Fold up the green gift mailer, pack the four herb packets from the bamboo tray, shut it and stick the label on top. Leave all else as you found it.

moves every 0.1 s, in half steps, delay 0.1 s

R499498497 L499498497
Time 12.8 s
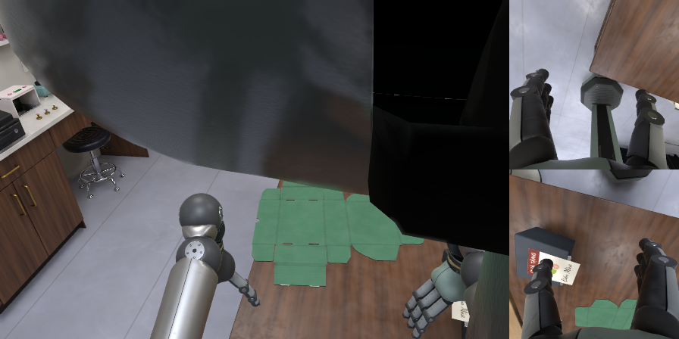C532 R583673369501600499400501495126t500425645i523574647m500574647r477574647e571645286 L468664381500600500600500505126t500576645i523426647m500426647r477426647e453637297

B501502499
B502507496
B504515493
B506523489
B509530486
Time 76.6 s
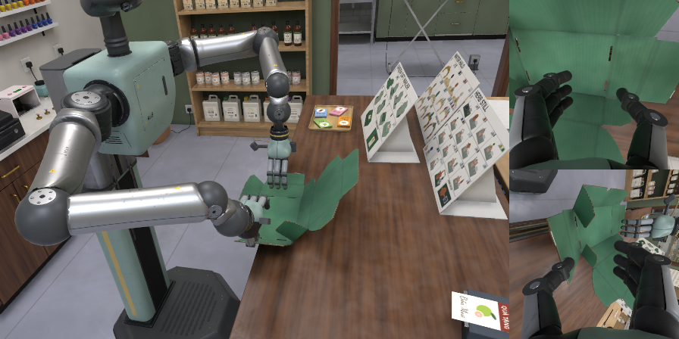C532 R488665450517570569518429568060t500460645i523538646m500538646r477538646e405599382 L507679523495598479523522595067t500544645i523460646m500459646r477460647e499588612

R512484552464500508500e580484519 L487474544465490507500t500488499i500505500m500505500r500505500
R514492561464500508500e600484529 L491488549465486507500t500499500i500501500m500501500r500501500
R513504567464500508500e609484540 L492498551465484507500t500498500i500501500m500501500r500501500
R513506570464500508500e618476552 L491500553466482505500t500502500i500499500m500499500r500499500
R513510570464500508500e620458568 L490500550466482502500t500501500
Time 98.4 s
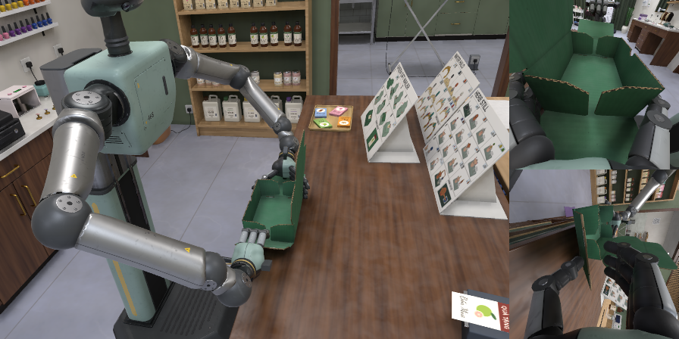C532 R487683443521532592507405531030t500475645i523523647m500522646r477523647e406607383 L507696523477523405403496523126t500589637i523406633m500411637r477412638e474631636

R507464549530502493500
R509456550534500491500
R509462553536500492500
R511470554536500492500
R511480554535500493500
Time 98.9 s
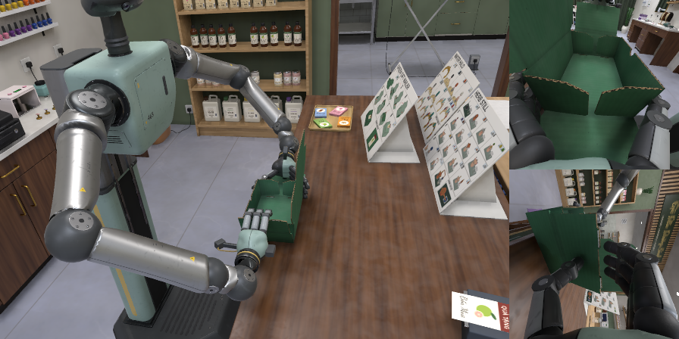C532 R491673457522501597500400501030t500475645i523523647m500522646r477523647e406619386 L507696523477523405403496523126t500589637i523406633m500411637r477412638e474631636

R509488553532500494500t500501500e517564529
R507508542520502494500
R504538524501502498500
R501560510488500504500
R500566504483500504500
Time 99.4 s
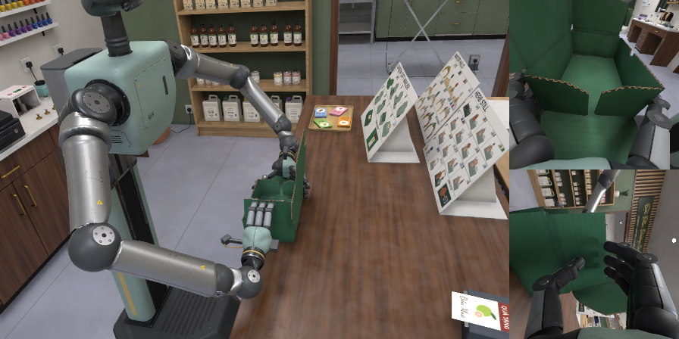C532 R493679465523490597498400490028t500477645i523523647m500522646r477523647e411629392 L507696523477523405403496522126t500589637i523406633m500411637r477412638e474630636

R498554503485502502500
R498526503t500498501
R499506502497500501500t500497501
hold
Rt500497501
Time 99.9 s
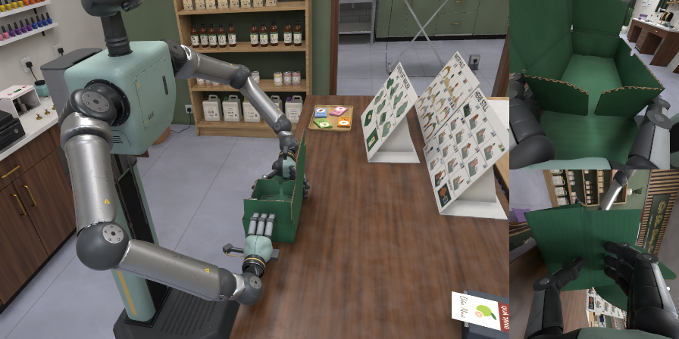C532 R493687465523497597499400497028t500477645i523523647m500522646r477523647e413630392 L507696523477523405403496522126t500589637i523406633m500411637r477412638e474630636

R500496504492500502500t500496501
R499494509478500505500
R502494513470500507500
R502494513464500508500
R502494513462500507500t500497501
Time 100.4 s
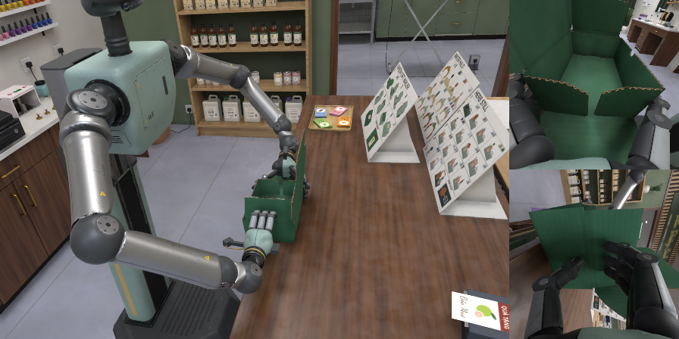C532 R493686467523518596505402517030t500475645i523523647m500522646r477523647e414619388 L507696523477523405403496522126t500589637i523406633m500411637r477412638e474630636

R500494514464500508500t500499500e515446488
R500496512463500510500t500501500
R502496513461500509500m500501500
R500496514462500507500
R500498514462500507500
